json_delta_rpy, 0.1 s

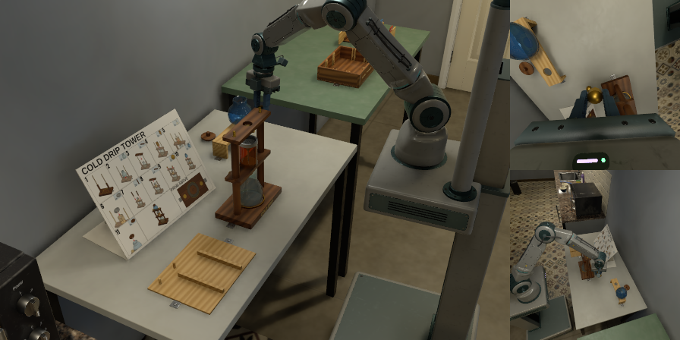R 588 -34 243, 3 8 -100, -94 35 0, 27. Base. Camera -68 1550 1167, 33 -76 -56, -92 -39 -1

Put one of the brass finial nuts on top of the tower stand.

{"arm": {"position": {"x": -0.3, "y": 13.8, "z": 19.3}, "rotation": {"roll": -0.1, "pitch": -0.1, "yaw": 7.8}, "grip": 0.20}}
